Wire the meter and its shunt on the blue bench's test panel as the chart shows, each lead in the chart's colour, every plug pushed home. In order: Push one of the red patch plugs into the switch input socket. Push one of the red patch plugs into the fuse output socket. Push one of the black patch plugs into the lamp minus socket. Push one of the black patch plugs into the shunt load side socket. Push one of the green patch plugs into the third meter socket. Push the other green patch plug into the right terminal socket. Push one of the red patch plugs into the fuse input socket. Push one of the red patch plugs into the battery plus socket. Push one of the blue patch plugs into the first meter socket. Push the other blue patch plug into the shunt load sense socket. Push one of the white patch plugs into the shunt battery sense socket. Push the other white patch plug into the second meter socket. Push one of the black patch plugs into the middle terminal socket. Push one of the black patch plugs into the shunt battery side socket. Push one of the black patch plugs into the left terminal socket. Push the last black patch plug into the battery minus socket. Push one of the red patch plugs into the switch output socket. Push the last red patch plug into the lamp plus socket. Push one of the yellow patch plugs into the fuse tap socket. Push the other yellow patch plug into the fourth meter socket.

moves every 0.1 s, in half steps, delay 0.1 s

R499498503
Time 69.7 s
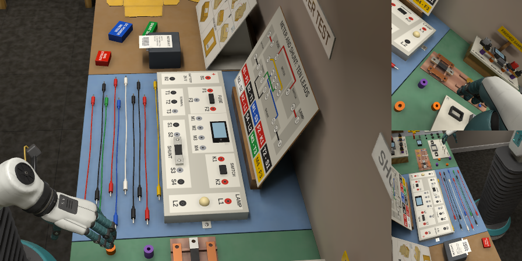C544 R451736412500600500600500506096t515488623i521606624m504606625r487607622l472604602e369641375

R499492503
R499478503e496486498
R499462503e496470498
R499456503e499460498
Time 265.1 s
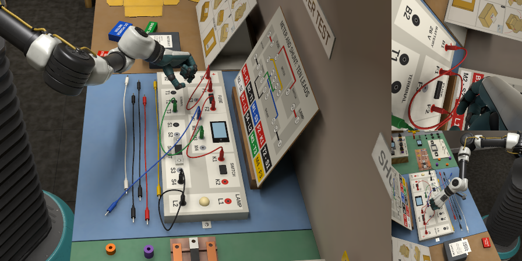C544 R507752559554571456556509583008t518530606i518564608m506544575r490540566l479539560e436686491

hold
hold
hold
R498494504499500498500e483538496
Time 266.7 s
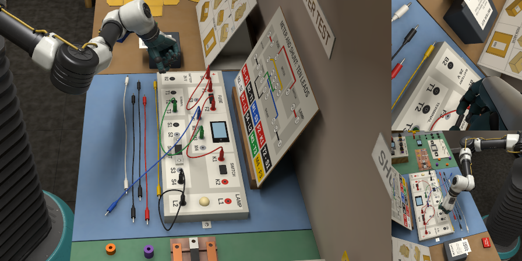C544 R490748569537581454521541589008t518530606i518564608m506544575r490540566l479539560e438688496

R457488503492480536500
R460488499492482533500
R462486500494484528500
R469490503497486521500
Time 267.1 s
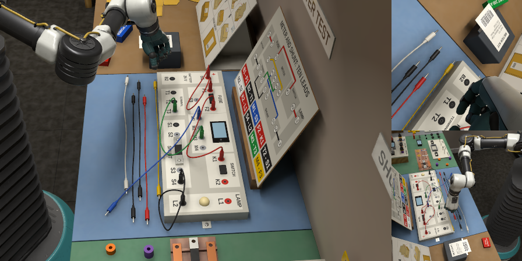C544 R481746569525585453499548588008t518530606i518564608m506544575r490540566l479539560e441683498

R478492502498490513500
R488494503
R495496503499498503500
hold
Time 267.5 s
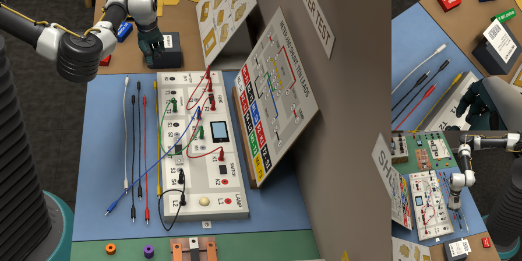C544 R478745570521586454490549587008t518530606i518564608m506544575r490540566l479539560e441682498

R498498501
hold
hold
hold
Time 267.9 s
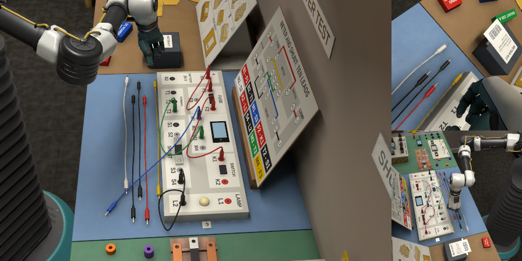C544 R478745570521586454489549587008t518530606i518564608m506544575r490540566l479539560e441684499

B499499500
B497497500
B494493500
B491489500
B488485500
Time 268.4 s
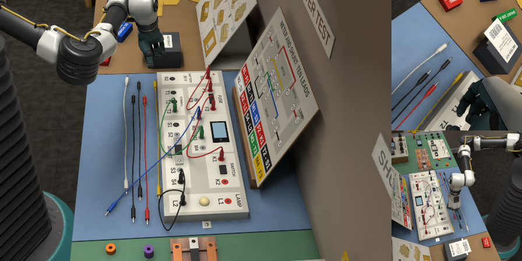C544 R478745568521586454489549586008t518530606i518564608m506544575r490540566l479539560e441684497

B486482500
B483478500
B480476500
B478473501
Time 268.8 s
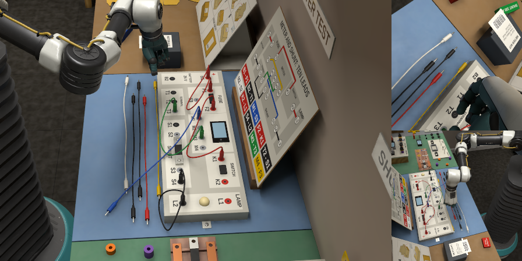C544 R482745559521586454489549587008t518530606i518564608m506544575r490540566l479539560e445684488

B477472501
B475470500
B474469500
B474467500
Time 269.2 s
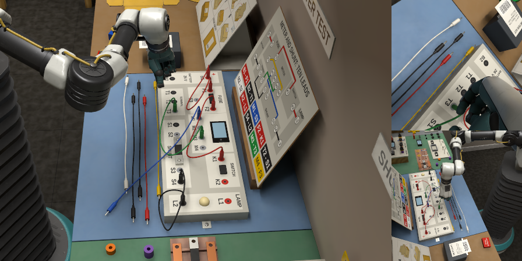C544 R487745545521586454489549587008t518530606i518564608m506544575r490540566l479539560e450684474

B473467500
B473467500
B474467501
B474468501
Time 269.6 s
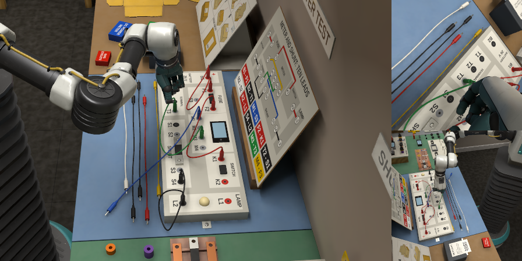C544 R494745527521586454489549587008t518530606i518564608m506544575r490540566l479539560e457684457

B475470500
B477472500
B479474500
B481476500
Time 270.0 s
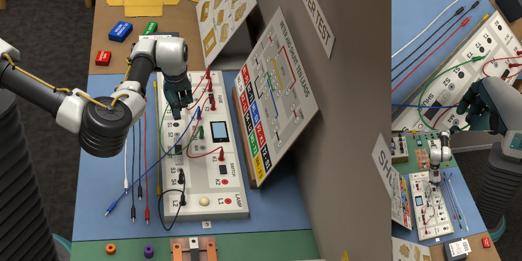C544 R500745511521586454489549587008t518530606i518564608m506544575r490540566l479539560e463684441

B483479500
B486483500
B488486500
B491489500
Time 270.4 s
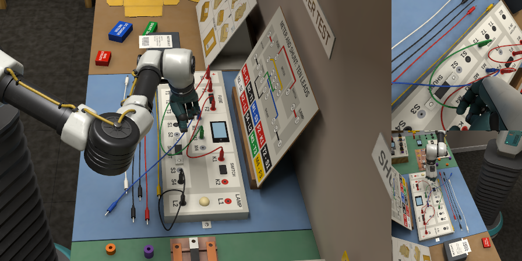C544 R504745500521586454489549587008t518530606i518564608m506544575r490540566l479539560e467684430

B494493500
hold
hold
hold
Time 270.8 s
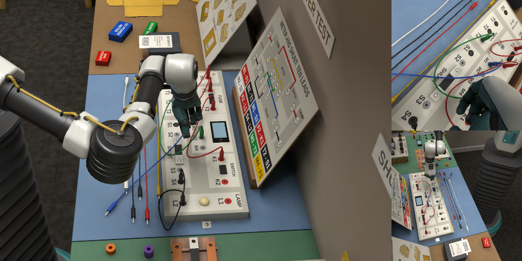C544 R505745496521586454489549587008t518530606i518564608m506544575r490540566l479539560e469684426

R486504504497494507500
R471512499497488514500
R454518498494482520500
R444516497494476525500
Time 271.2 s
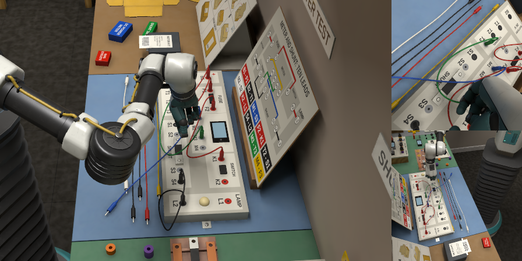C544 R503746497519587454484549586008t518530606i518564608m506544575r490540566l479539560e468687426

R436514495494472528500
R432512488496470528500
R429514481496472528500
R430514475497472530500
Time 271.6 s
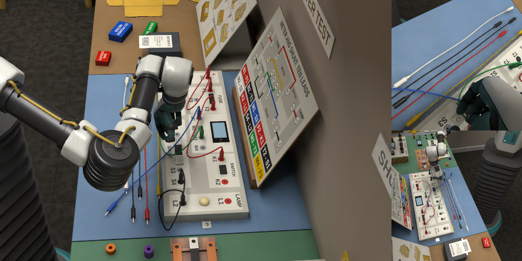C544 R491750495512588453461548579008t518530606i518564608m506544575r490540566l479539560e467692427

R432520474497472530500
R434528473498472532500
R436538469500474531500
R441546462501474532500
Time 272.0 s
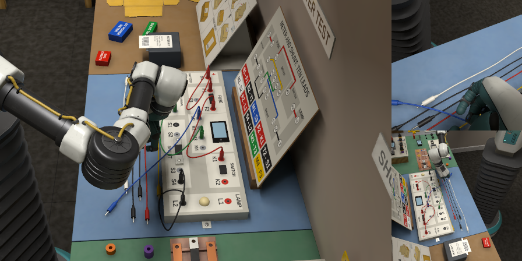C544 R477754490504588453438539568008t518530606i518564608m506544575r490540566l479539560e467689425

R444558452501476532500
R448566447502478534500
R456564445505480530500
R465558451504482526500
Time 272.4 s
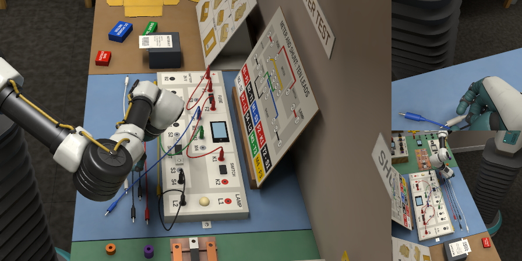C544 R466765481492588454420522556008t518530606i518564608m506544575r490540566l479539560e462696422

R475542464504486518500
R482528478503490512500
R491512489
hold
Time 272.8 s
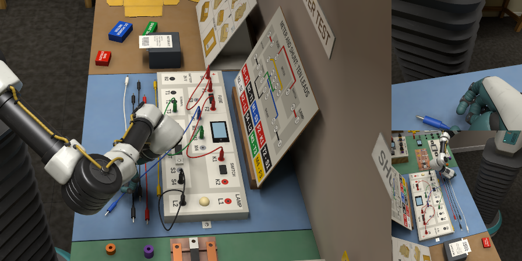C544 R461775473484588456413509548008t518530606i518564608m506544575r490540566l479539560e457703420

hold
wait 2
R488512484498498501500
R478528469
R480534468
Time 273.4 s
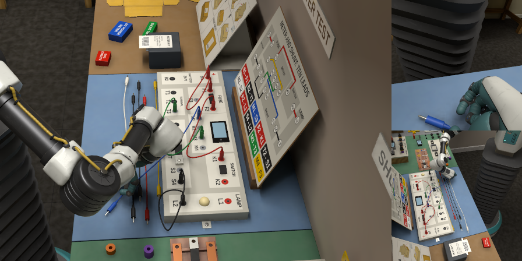C544 R460777472484588455412508547008t518530606i518564608m506544575r490540566l479539560e456704420

R487530482499500503500
R485522498498500513500
R479514511498500523500
R482506513498500520500
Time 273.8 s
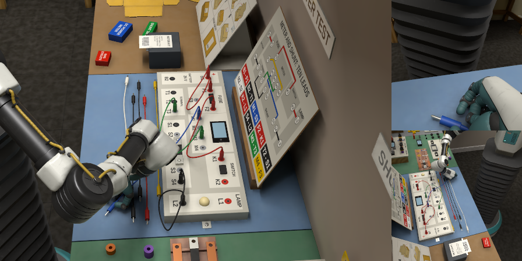C544 R456783467481587455412505547008t518530606i518564608m506544575r490540566l479539560e452709419

hold
R497500502499500503500
hold
Rt498500501
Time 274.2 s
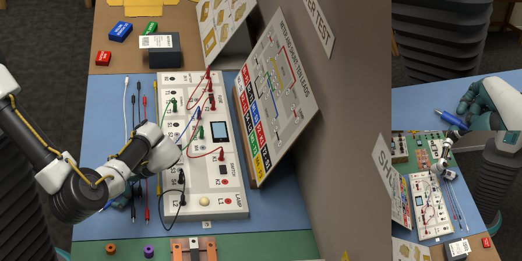C544 R454784469473585454412498547008t519530606i518563607m506544575r490540566l479539560e449715422

hold
Rt498505501i500495501
Rt499505500i500495500
Ri501495500
Rt499503500i501495500
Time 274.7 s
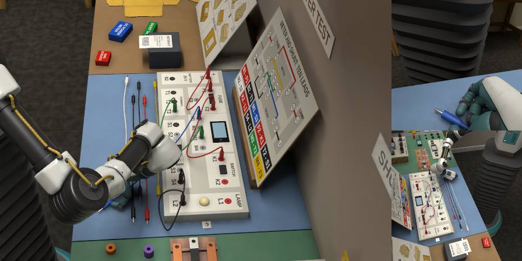C544 R454784469473584454412497547005t519533606i518560608m506544575r490540566l479539560e449715422

Rt499501500i500499500
Rt499500499i500497498m500500499l500500499
Rt500504497i501495496m500500497r500500497l500500497
Rt500507496i502492495
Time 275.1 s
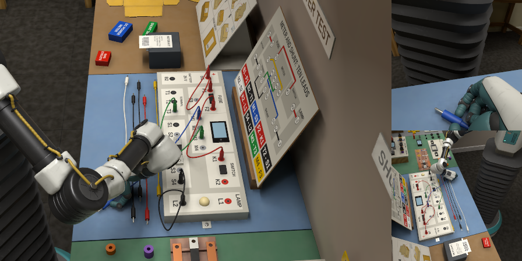C544 R454784468473584454412497547002t519534606i518558608m506544574r490540566l479539560e449715422

Rt500509497i502491496m500500497r500500497
Rt500506498i501493497m500500497r500500497l501501498
R498494501m500500497l501501498
R498486501t500507498i501492497m500500497r500500497l501501498
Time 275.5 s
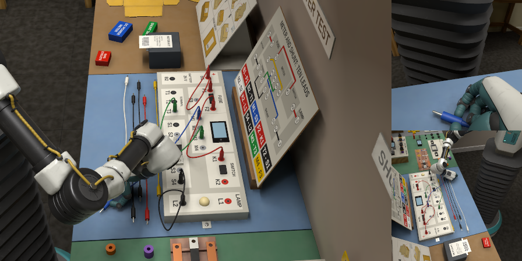C544 R454784468473585454412497547000t518535605i519556607m506544570r490540562l479540557e449715422

R498478501t500506498i501493497m500500497r500500497l500500498
R499470503t500503499i500496498m500500497l500500498
R499470503m500500497r500501497l500500498
R499468503m500500497l500501498
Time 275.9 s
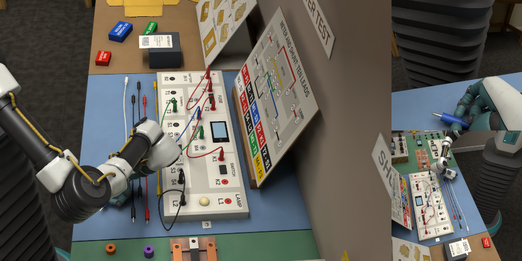C544 R454781468473585454412497547000t517535606i519556608m506544567r490540559l479540554e451711421

R498476501m500501498
R498486501
Rr500502499
hold
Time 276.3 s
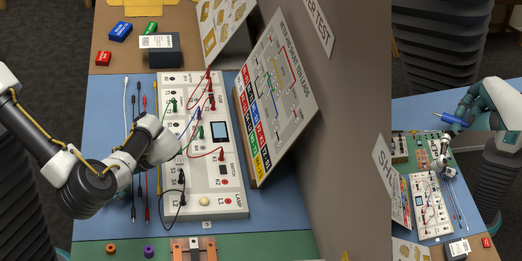C544 R454777468473584454412497547001t517535606i518557608m506545564r490541557l478541552e455705419

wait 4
R501498502
hold
hold
hold
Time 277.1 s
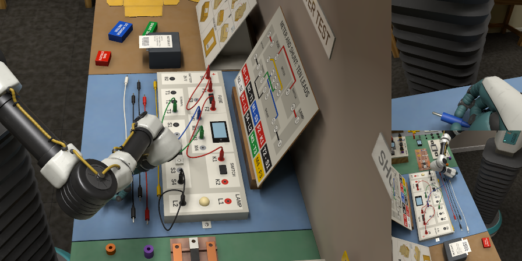C544 R454777468473584454412497547001t517535606i518557608m506545564r490543556l478541552e455706419

R508482514506494499500t500504498i501495497
R521464527513488499500t501507497i502492496
R535442542521482496500i502492495
R542430552526478496500t501508496i501491495m500500499
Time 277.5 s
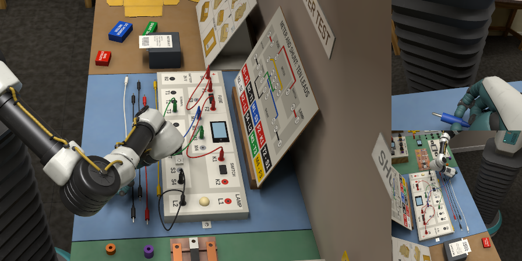C544 R457773472476587458410495542001t517535606i519556608m506545564r490543556l478541552e456704420

R547422556530476495500i501491495l500500499
R550426554533476496500
R555432551532476494500t501509496
R557440547532478494500
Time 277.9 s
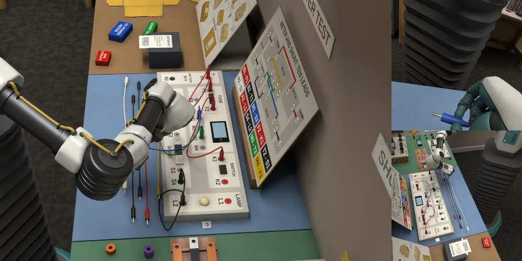C544 R467759483484595473404491526001t517535605i519556608m506545563r490543556l478541551e463696424

R560450543534478493500
R562462539535480495500
R562476535535482495500
R560488529536482497500
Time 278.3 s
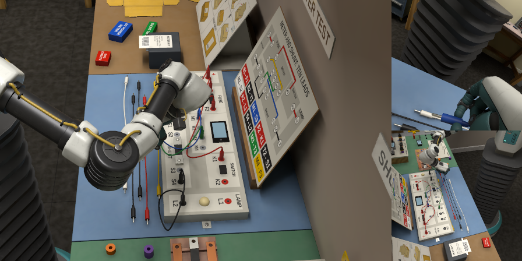C544 R479750492490599494401491510000t517535606i519556608m506545563r490543556l478541551e466696430

R553502524536482497500
R546514521536480497500
R537526517536480497500
R532534513536482497500t502509496
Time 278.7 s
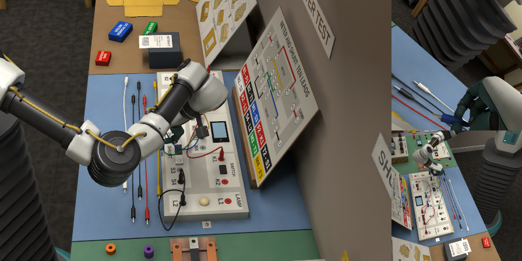C544 R490752497491598517400492495000t517535606i519556608m506545563r490543556l478541551e467700435

R528538511536482497500t502511495i502489494
R525540510534482498500t502508496i502491495r499500499l500501500
R522538510533484496500i501491495
R517532508528486496500t502509495
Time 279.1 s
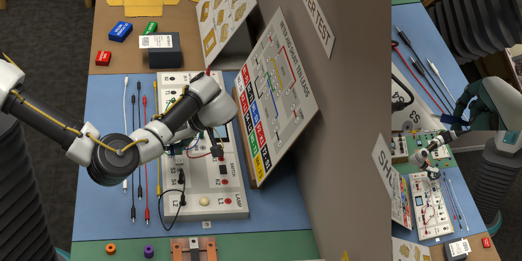C544 R496760500488591539402496481001t517535606i521556608m506545563r490543556l478542551e465705439

R512522504521490496500t502509496
R505516504513492499500
R502516503506496499500
R499522506
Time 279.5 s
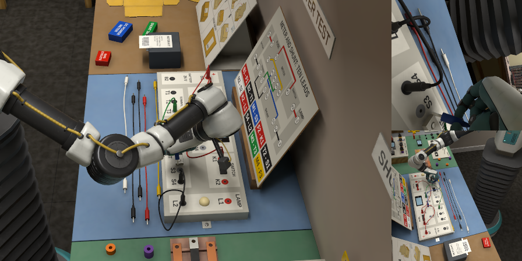C544 R498764501487586550403500474000t517535606i519556608m506545563r489543556l478542551e464708442

R496520509
R495514510
R495506508
hold
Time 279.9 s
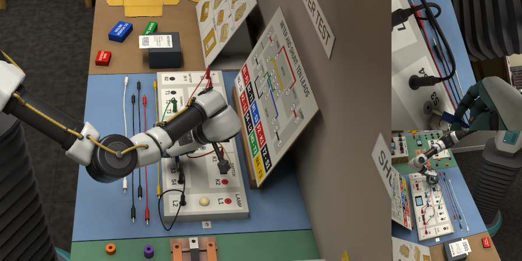C544 R498768503487585550403500474000t517535606i519556608m506545563r489543556l478542551e463711445

Rt501510496i502490495
Rt501511495i502489494
Rt502513493i503487492
R499498498504502502500t502516491i503485490
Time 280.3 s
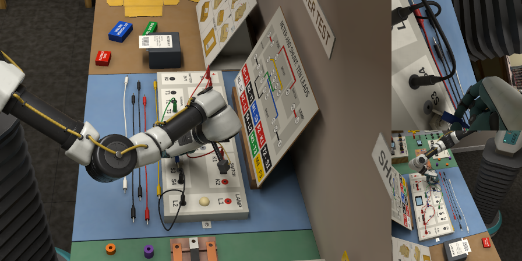C544 R498769503487586550403500474000t517535606i519556608m506545563r489543556l478542551e463712446

R501494494509502504500t503517490i504483489
R502494492509502504500t503518489i504483488
R503496489t502516491i503484490
R500500493t502512494i503488493m500500499
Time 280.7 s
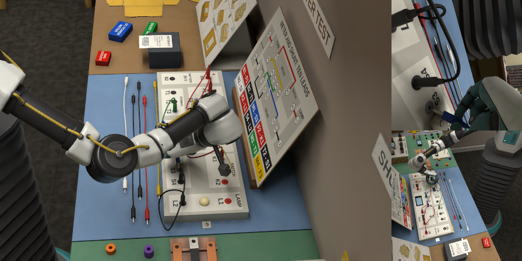C544 R499768502486583554403499475000t517536606i519556608m506545563r489543556l478542551e463710445

R500504496t501508496i502491495r500501499
R499504498501500502500r500501500
R498502497
R500498496503500501500
